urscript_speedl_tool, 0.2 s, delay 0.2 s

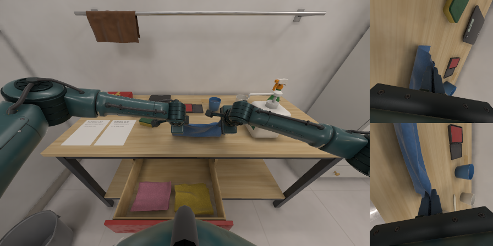R 173 368 463, -1 74 67, -1 -67 74, 3. L -30 369 463, -1 74 67, 0 -67 74, 3. Base. Head 0 38. Camera 1216, 0 62 79, 100 0 0

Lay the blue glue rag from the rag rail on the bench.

speedl(in_tool([-0.001, -0.079, 0.008, 0.00, 0.00, 0.00]), a=5) # right
rq_move(246) # right
speedl(in_tool([0.001, -0.075, 0.009, 0.00, 0.00, 0.00]), a=5) # left
rq_move(246) # left
set_base([0.000, 0.000, 0.00])
set_head([0.00, 0.00])
